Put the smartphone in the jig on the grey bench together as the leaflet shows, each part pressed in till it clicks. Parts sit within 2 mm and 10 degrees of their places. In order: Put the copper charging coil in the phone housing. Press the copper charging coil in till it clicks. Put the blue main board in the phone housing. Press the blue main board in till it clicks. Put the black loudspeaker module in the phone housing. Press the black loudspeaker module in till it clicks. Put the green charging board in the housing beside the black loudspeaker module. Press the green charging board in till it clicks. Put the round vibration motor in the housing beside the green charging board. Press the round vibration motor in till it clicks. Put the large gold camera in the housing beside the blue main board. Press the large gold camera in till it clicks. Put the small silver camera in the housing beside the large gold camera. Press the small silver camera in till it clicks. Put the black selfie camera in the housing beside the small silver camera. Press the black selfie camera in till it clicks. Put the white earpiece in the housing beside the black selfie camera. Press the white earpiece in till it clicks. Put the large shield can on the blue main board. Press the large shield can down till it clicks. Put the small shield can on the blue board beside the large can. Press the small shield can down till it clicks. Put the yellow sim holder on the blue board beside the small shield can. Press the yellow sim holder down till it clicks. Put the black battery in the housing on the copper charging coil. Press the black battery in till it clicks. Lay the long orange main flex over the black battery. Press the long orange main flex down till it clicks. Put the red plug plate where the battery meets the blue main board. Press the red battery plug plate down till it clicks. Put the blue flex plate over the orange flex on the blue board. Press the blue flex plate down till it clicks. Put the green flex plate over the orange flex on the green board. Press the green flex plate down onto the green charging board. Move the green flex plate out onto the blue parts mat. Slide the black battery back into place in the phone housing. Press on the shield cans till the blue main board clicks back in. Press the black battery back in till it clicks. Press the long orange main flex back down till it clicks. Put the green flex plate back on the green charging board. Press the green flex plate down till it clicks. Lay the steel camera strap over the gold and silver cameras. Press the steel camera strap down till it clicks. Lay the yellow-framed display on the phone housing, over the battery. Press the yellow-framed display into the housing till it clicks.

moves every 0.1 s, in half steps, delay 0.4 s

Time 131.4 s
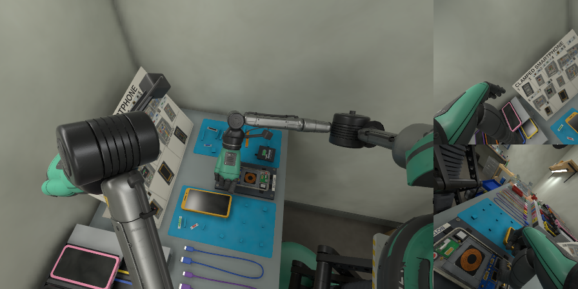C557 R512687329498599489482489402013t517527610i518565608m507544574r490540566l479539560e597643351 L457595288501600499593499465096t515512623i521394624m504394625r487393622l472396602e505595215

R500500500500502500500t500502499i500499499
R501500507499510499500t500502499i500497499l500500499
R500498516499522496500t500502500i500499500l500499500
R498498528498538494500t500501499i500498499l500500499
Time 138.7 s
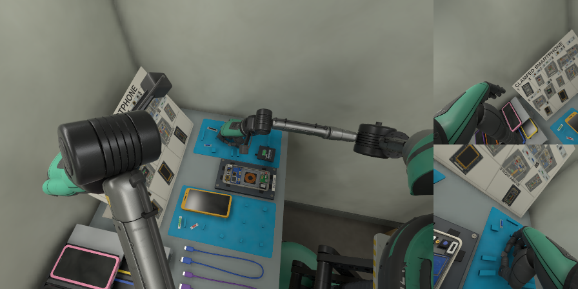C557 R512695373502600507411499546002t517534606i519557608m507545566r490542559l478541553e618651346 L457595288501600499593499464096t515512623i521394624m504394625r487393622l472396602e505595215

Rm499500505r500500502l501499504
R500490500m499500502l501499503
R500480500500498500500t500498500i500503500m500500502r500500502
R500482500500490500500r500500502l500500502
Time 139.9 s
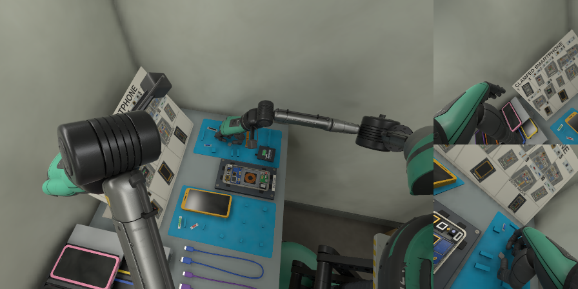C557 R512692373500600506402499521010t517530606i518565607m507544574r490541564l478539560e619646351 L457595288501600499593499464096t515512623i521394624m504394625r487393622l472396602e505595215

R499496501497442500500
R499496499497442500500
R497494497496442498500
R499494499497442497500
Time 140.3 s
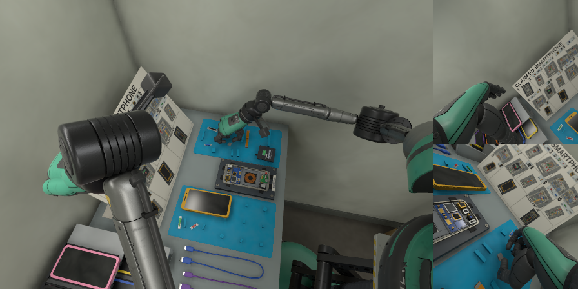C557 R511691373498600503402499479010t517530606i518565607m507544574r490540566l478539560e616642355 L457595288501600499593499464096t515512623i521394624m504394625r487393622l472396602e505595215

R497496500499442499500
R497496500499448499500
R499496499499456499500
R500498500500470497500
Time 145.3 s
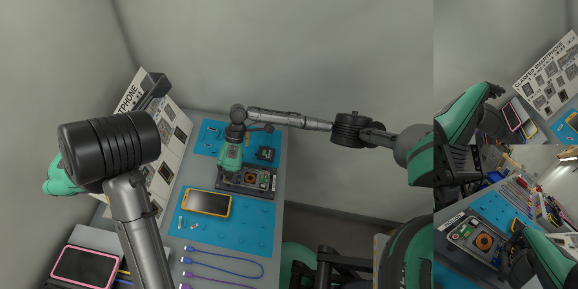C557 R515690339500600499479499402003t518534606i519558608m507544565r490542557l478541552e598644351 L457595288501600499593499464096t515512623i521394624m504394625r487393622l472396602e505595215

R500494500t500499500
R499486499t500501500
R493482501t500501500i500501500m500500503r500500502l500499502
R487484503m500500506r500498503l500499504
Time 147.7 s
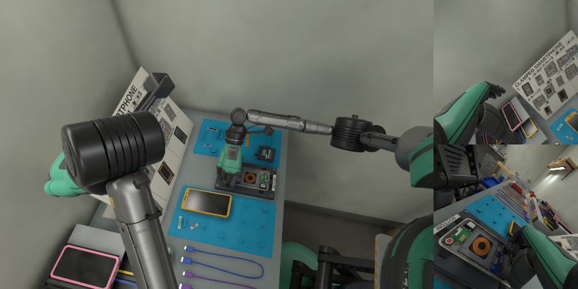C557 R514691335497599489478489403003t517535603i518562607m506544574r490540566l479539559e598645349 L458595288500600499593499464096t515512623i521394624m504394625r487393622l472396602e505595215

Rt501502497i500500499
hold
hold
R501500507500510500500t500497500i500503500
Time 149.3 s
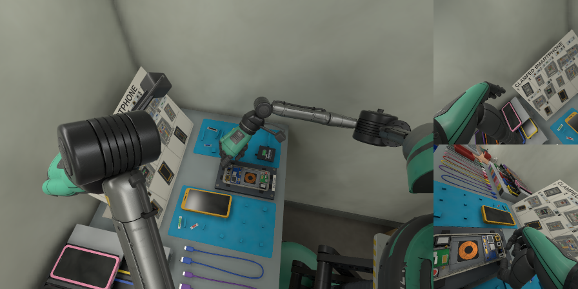C557 R514685348492599493418490444009t518530607i518564608m506543574r490540566l479539559e617644353 L457595288501600499593499464096t515512623i521394624m504394625r487393622l472396602e505595215

R504498531500560497500
R504500531500558497500
R505500533500558497500
R505500530501560499500e493532471
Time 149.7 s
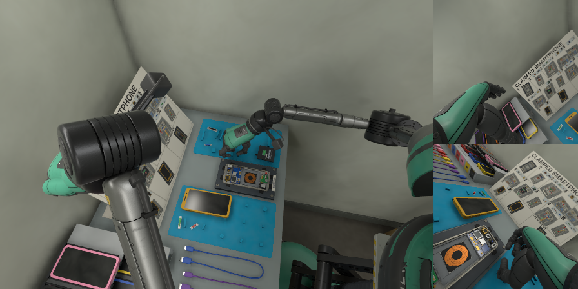C557 R515685355492600497402492484009t518530607i518564608m506543574r490540566l479539559e625643353 L457595288501600499593499464096t515512623i521394624m504394625r487393622l472396602e505595215

R505500530501560499500e485534468
R505502530499560499500
R504500531499558499500
R505502530500558497500
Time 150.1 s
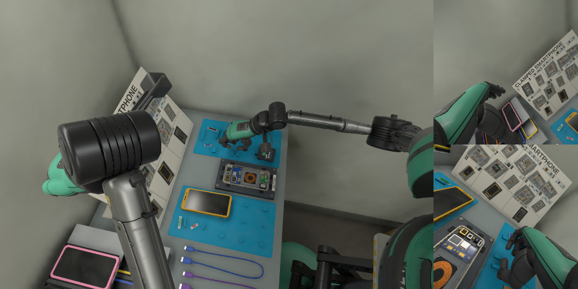C557 R516684362493600500404494527009t518530607i518564608m506543574r490540566l479539559e627646350 L457595288501600499593499464096t515512623i521394624m504394625r487393622l472396602e505595215

R505500530499560496500
R505500530497560497500
R502500530499558499500
R502500530499558499500
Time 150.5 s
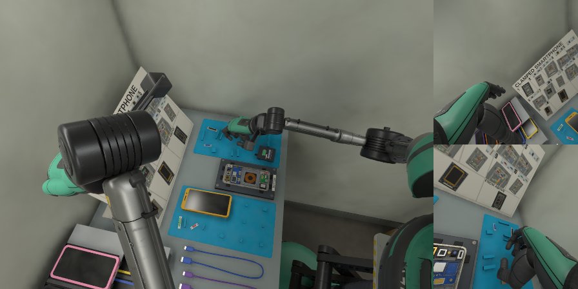C557 R517685369494600501424495564009t518530607i518564608m506543574r490540566l479539559e623653343 L457595288501600499593499464096t515512623i521394624m504394625r487393622l472396602e505595215

R502500530499558499500
R504502529499558499500
R504504529497560497500
R505508530499560499500
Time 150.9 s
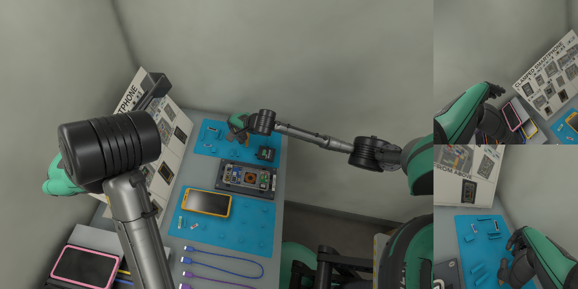C557 R518685376496600501458497591009t518530607i518564608m506543574r490540566l479539559e614657338 L457595288501600499593499464096t515512623i521394624m504394625r487393622l472396602e505595215

R502512530499558499500
R503516527499552499500e449486497
R503514521500544500500
R502512514500528500500
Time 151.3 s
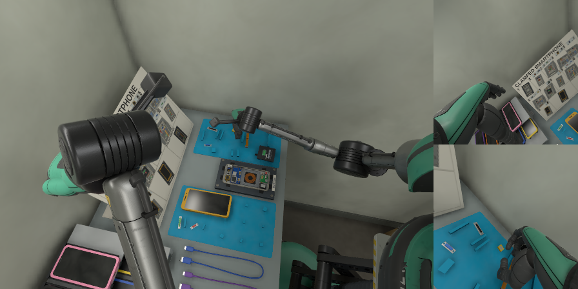C557 R518685382498600500500500600009t518530607i518564608m506543574r490540566l479539559e602658335 L457595288501600499593499464096t515512623i521394624m504394625r487393622l472396602e505595215

R501508507500516500500
R501502504
hold
hold
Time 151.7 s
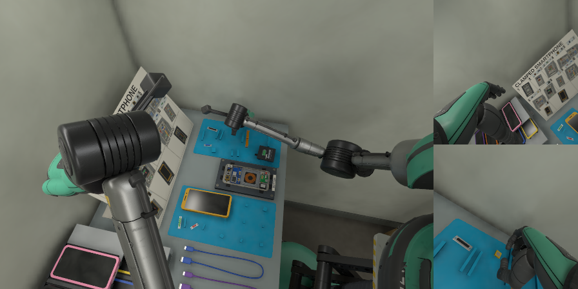C557 R519689387498600500535500594009t518530607i518564608m506543574r490540566l479539559e592656334 L457595288501600499593499464096t515512623i521394624m504394625r487393622l472396602e505595215

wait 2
R496516501
R493530504
R494530502
R497520500t500503500i500497500
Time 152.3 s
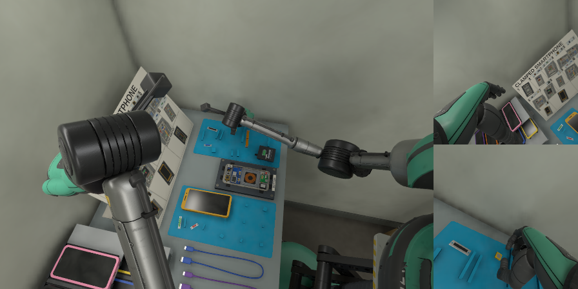C557 R519689388498600500539500592009t518530607i518564608m506543574r490540566l479539559e589655333 L457595288501600499593499464096t515512623i521394624m504394625r487393622l472396602e505595215

Rt500505500i500495500
R501502499i500495500
Ri501495500
Ri501495500
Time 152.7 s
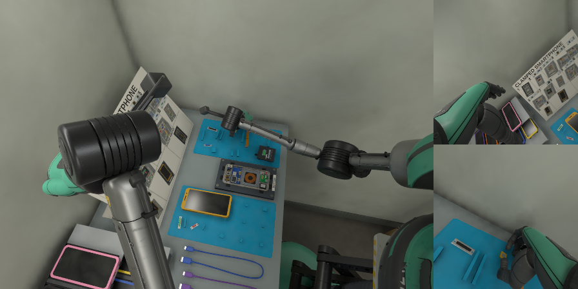C557 R518694389498600500539500592009t518530607i518564608m506543574r490540566l479539559e589655333 L457595288501600499593499464096t515512623i521394624m504394625r487393622l472396602e505595215

Rt500498499i500498499
Rt500501498i500497497m500500498r500500498l500500498
Rm501500497r500500497
Rt501504499i501497499l501500497
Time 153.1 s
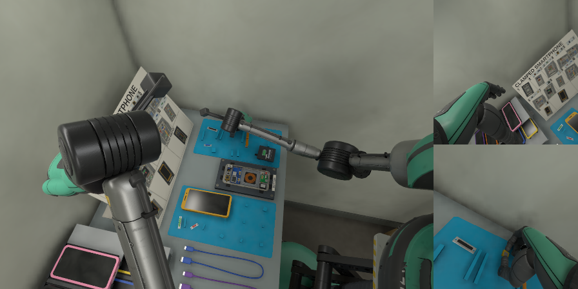C557 R518695388498600500539500592003t518534607i518560608m506543574r490540566l479539559e589655332 L457595288501600499593499464096t515512623i521394624m504394625r487393622l472396602e505595215

R500492500m500500497r500500497
R500486500500498500500m500500497r500500497l501501498
R499474496500488500500t500504498i500496498m500500497l500500498
R501468489500476500500m500500497r500500497l500500498
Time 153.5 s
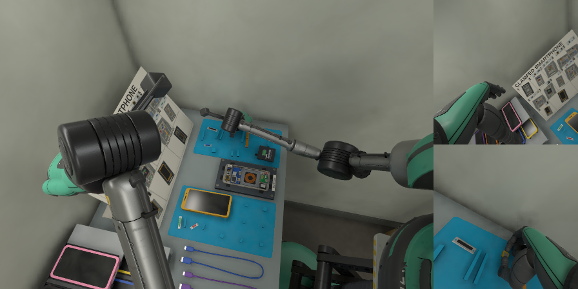C557 R518695388498600500539500592003t518533606i518559607m506543572r490540564l479539558e589655332 L457595288501600499593499464096t515512623i521394624m504394625r487393622l472396602e505595215

R500464482500460500500
R499464477500448500500m500500497r499501498l500501498
R499472474500442500500
R500484473500442500500e560504519
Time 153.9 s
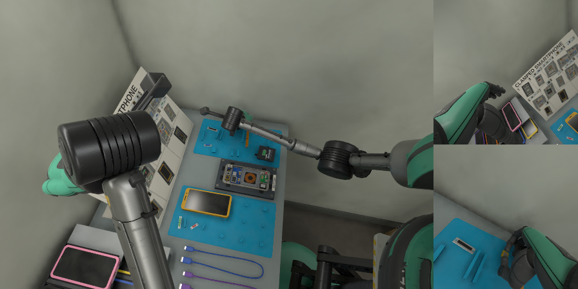C557 R518692388498600500536501593003t518534606i519558608m507543568r491540561l479540555e590655333 L457595288501600499593499464096t515512623i521394624m504394625r487393622l472396602e505595215

R500492473500442500500m500501499r500501499l500501499
R499498474500440500500
R499498474499440501500
R499500474499442501500
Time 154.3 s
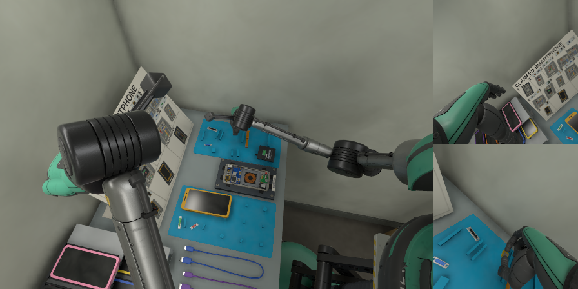C557 R518686384498600500502500600003t518534606i518558608m507544565r490541558l479541553e599657335 L457595288501600499593499464096t515512623i521394624m504394625r487393622l472396602e505595215

R499498474500442500500
R497500473500442500500
R499500472499442501500
R500500473499442501500
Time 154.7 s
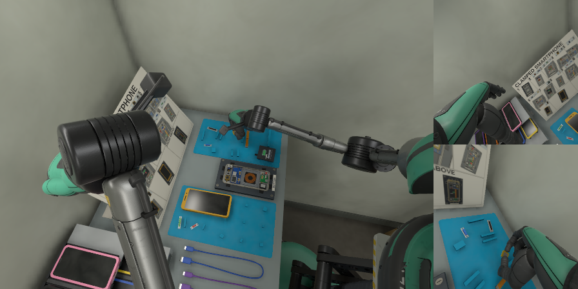C557 R518685378498600500459499591003t518534606i518558608m506544564r490541557l478542552e611657339 L457595288501600499593499464096t515512623i521394624m504394625r487393622l472396602e505595215

R499498474500442500500
R497500473500440500500
R497500473499440501500
R499500472497442500500
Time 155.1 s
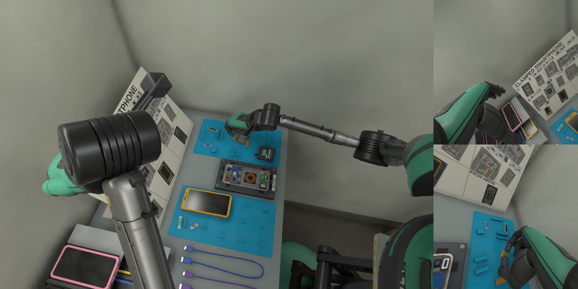C557 R517685372498600499425499566003t518534606i518558608m506544564r490542557l478542552e620654342 L457595288501600499593499464096t515512623i521394624m504394625r487393622l472396602e505595215

R499500472499442499500
R497500473500442500500
R499500474500440500500
R500498473499440501500
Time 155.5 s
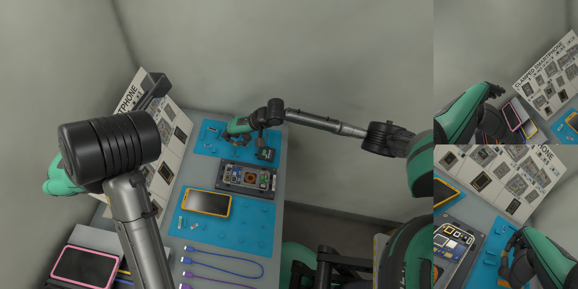C557 R517684366498600499404498528003t518534606i518558608m506544564r490542557l478542552e624649348 L457595288501600499593499464096t515512623i521394624m504394625r487393622l472396602e505595215

R499498472499440501500
R499500472500442500500
R499500472500442500500
R498500470499440499500
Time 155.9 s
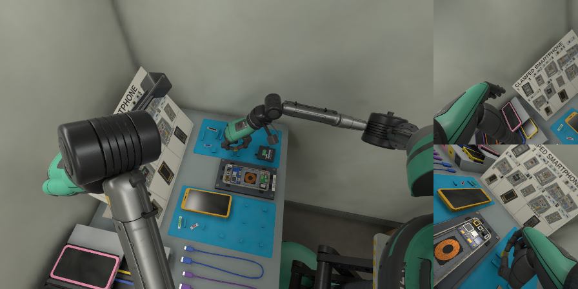C557 R517685360499600499401499486003t518534606i518558608m506544564r490542557l478542552e623645352 L457595288501600499593499464096t515512623i521394624m504394625r487393622l472396602e505595215

R498502470499440499500
R499504472500442500500
R500508470500442500500
R502510472500442500500
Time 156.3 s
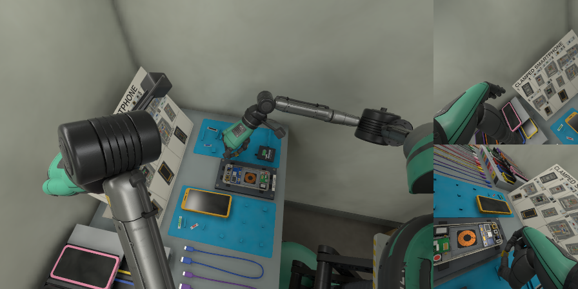C557 R516685354499600499416498445003t518534606i518558608m506544564r490542557l478542552e617643354 L457595288501600499593499464096t515512623i521394624m504394625r487393622l472396602e505595215

R499510474500448500500
R500510479500456500500
R500508484500470500500
R501506492500482500500
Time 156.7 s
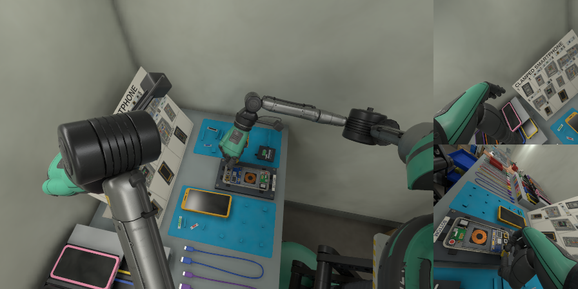C557 R516686348499600499447499415003t518534606i518558608m506544564r490542557l478542552e607643353 L457595288501600499593499464096t515512623i521394624m504394625r487393622l472396602e505595215

hold
hold
hold
hold
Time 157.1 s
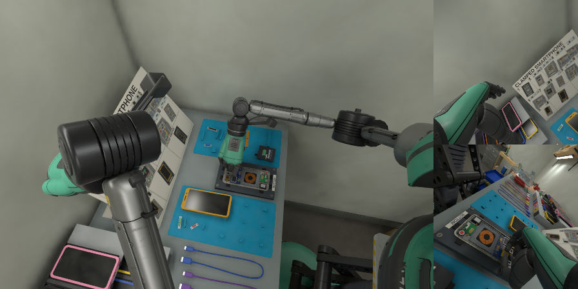C557 R516688343499600499477499403003t518534606i518558608m506544564r490542557l478542552e600643352 L457595288501600499593499464096t515512623i521394624m504394625r487393622l472396602e505595215

R500500500
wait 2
R500506500500496500500
R500510500500494500500
R500510500500494500500
R500508500t500503499r500501500
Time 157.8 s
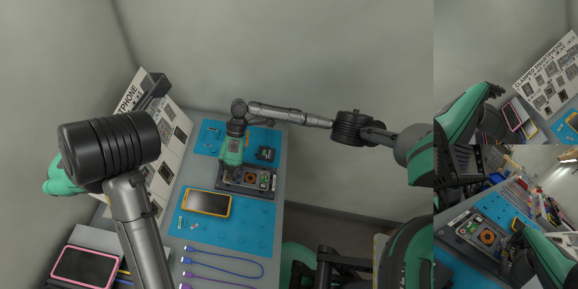C557 R516688343499600499480499402003t518534606i518558608m506544564r490542557l478542552e599643352 L457595288501600499593499464096t515512623i521394624m504394625r487393622l472396602e505595215

Rt500501500i500499500r500501500
Rt500499500i500501500r500499500
R501494499t500498500i500502500r500499500
R500488500
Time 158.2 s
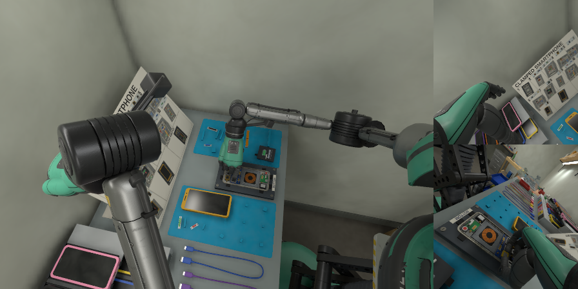C557 R516690343500600499484499401003t518534606i518558608m506544564r490542557l478542552e598643351 L457595288501600499593499464096t515512623i521394624m504394625r487393622l472396602e505595215

R493484501t499500500i500502500m500499503r500500502l500499501
R486484502t500501500m500500506l500500503
R490490501m500500506r500499506l500498505
Rm500500506l500499503
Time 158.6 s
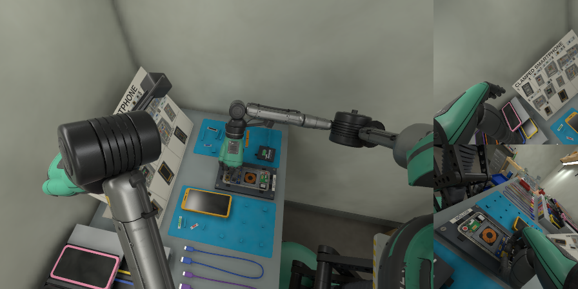C557 R516690343500600499484499401005t518532606i518560608m506544564r490541557l478542552e598643351 L457595288501600499593499464096t515512623i521394624m504394625r487393622l472396602e505595215

Rm500500505r500500504l500500503
Rr500500502l501500502
R501500499r500500502
R504504486489500502500l500500501
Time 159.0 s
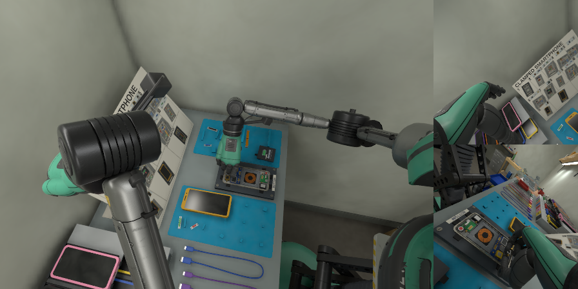C557 R514687343500600499484499401005t518533606i518561608m506544570r490540562l478540556e596642351 L457595288501600499593499464096t515512623i521394624m504394625r487393622l472396602e505595215

R509510474479500503500l500500501
R508516479483500502500
R503518492
R500518500l500499501
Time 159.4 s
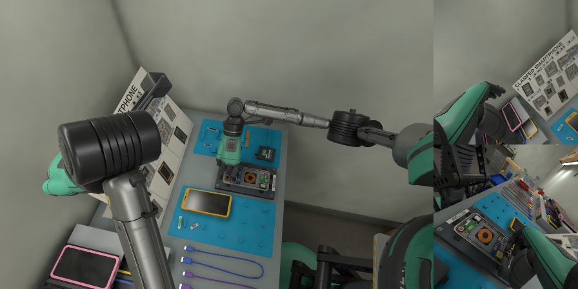C557 R514687343499600498484498401005t518533606i518561608m507544574r490540565l479540558e596642351 L457595288501600499593499464096t515512623i521394624m504394625r487393622l472396602e505595215

R500522500
R500528497
R500532497
Rt499497504
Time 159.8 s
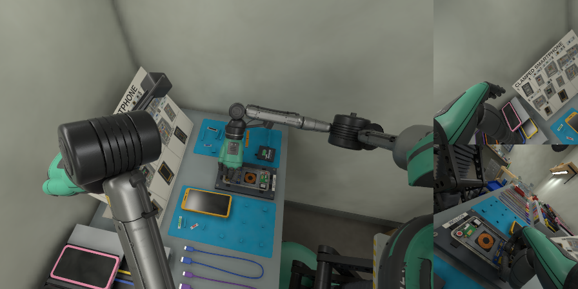C557 R515690339498599489484488402004t518534605i518561608m507544574r490540566l479540559e597644350 L457595288501600499593499464096t515512623i521394624m504394625r487393622l472396602e505595215

R500528494t499497505
R500508494t499496506
R499486496i499499501
R493468498t500495507
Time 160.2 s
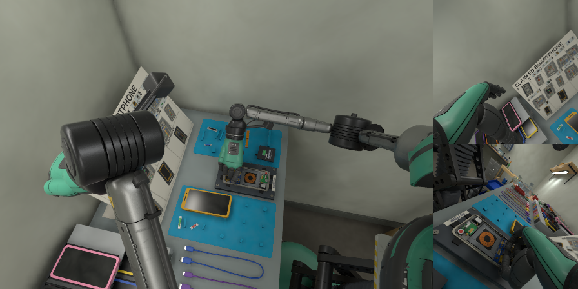C557 R515691340497599489484489402003t518535602i518562607m507544574r490540566l478539560e597644350 L458594288500600499593499464096t515512623i521394624m504394625r487393622l472396602e505595215

R490460501t500497504
R494470500t500501499
hold
R500498500t500502497
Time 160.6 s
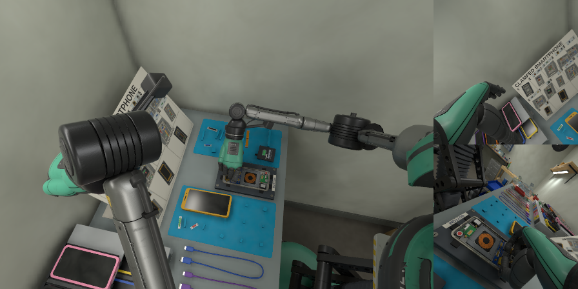C557 R515689339498599489484489402006t517532607i518561608m507544574r490540566l478539560e597644350 L457595288501600499593499464096t515512623i521394624m504394625r487393622l472396602e505595215

hold
R500500500500502500500
R505500503500512500500
R514500509503524500500
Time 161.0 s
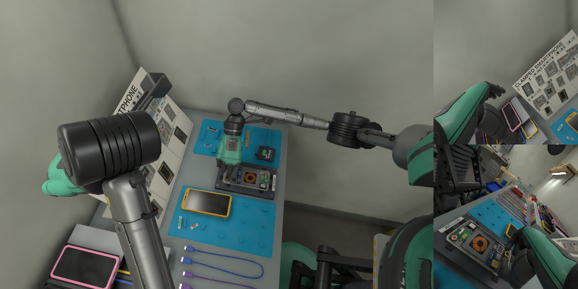C557 R514684339498599489484489402006t517532608i518561608m507544574r490540566l478539560e596643350 L457595288501600499593499464096t515512623i521394624m504394625r487393622l472396602e505595215

R525500516503538500500
R533498519501552499500
R537500521501558499500
R537500521503558497500
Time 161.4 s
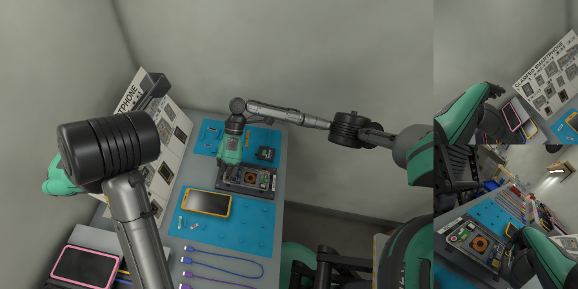C557 R515684340498599489478489403006t517532607i518561608m507544574r490540566l478539560e597643351 L457595288501600499593499464096t515512623i521394624m504394625r487393622l472396602e505595215

R535500522503558497500
R535500522501558499500
R535500522501558499500
R534500521503558497500
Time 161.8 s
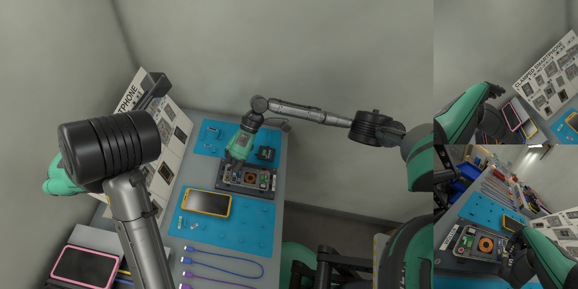C557 R521685344495600492444490418006t517532606i518561608m507544574r490540566l478539560e613644353 L457595288501600499593499464096t515512623i521394624m504394625r487393622l472396602e505595215

R536500519502558496500
R537500521502558496500
R537500521502558496500e553506466
R534500521500558497500
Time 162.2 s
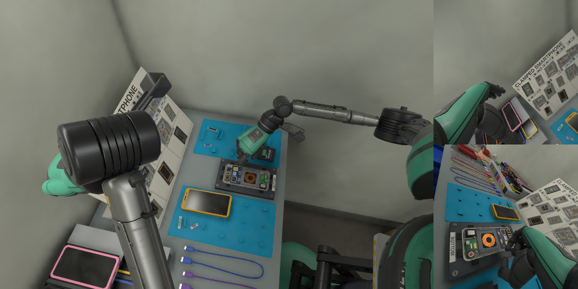C557 R529684350494600495414492449006t517532606i518561608m507544574r490540566l478539560e631642353 L457595288501600499593499464096t515512623i521394624m504394625r487393622l472396602e505595215

R534504521499560496500
R535508522500558494500
R533508519500552494500
R527508516500544497500
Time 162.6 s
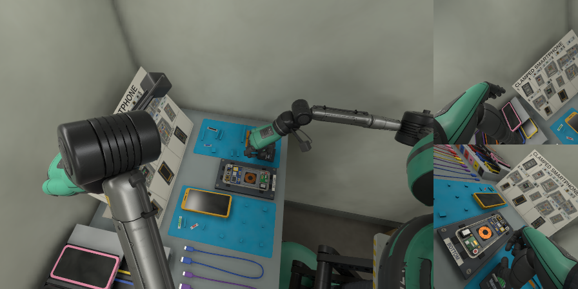C557 R537684354495600498401495489006t517532606i518561608m507544574r490540566l478539560e644640348 L457595288501600499593499464096t515512623i521394624m504394625r487393622l472396602e505595215

R519508510500532497500
R510504505500518497500
R504502502
hold
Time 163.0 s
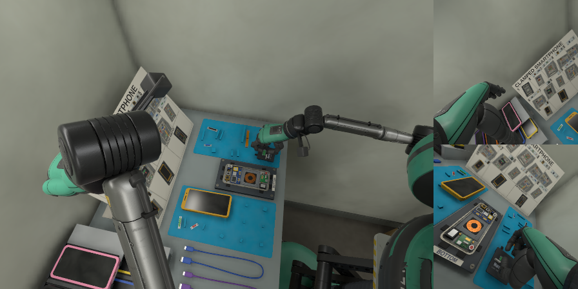C557 R544686359497600499404498529006t517532606i518561608m507544574r490540566l478539560e651645339 L457595288501600499593499464096t515512623i521394624m504394625r487393622l472396602e505595215

R500500500500500500500
R500500500
hold
hold
R499516496
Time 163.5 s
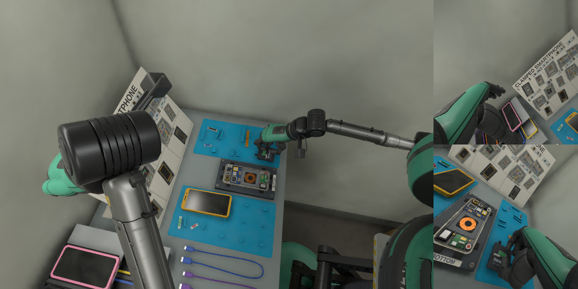C557 R546687360498600499408499540006t517532606i518561608m507544574r490540566l478539560e652647335 L457595288501600499593499464096t515512623i521394624m504394625r487393622l472396602e505595215

R498532491
R498532491
R500520497
R500508500
R500502500
Rt500502500i500497500
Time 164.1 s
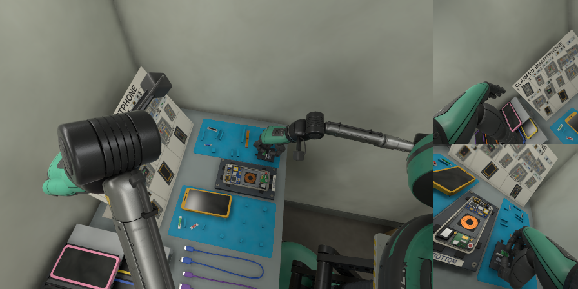C557 R546690359498600499408499540006t517532606i518561608m507544574r490540566l478539560e652648334 L457595288501600499593499464096t515512623i521394624m504394625r487393622l472396602e505595215

Rt501504500i501495500
hold
Rt500503500i500495500
Rt500502500i501495500
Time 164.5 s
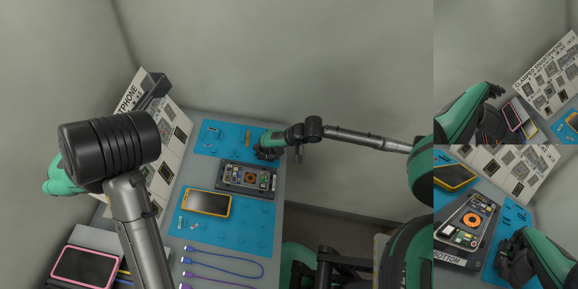C557 R545693359498600499408499540005t517532606i518561608m507544574r490540566l478539560e652649333 L457595288501600499593499464096t515512623i521394624m504394625r487393622l472396602e505595215

Rt500502500i501495500
Rt500503500
Rt501504496i501495496m500500499r500500499l501500499
R500500500500498500500t501511492i502489492m500500497r500500497l501500497
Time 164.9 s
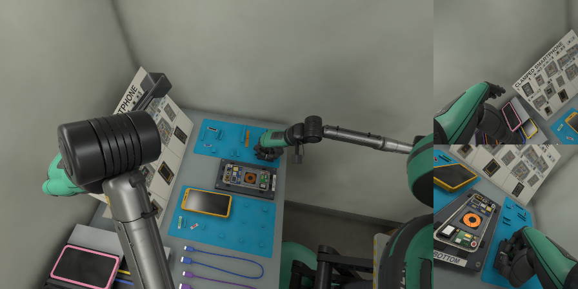C557 R545693359498600499408499540000t518536607i519555608m507544574r490540566l478539560e652649333 L457595288501600499593499464096t515512623i521394624m504394625r487393622l472396602e505595215

Rt502516488i503484487
Rt502516490i503485489m500500497r500500497l501500497
R501494499t502517489i503483488m500500497r500500497l501501497
R500484497m500500497
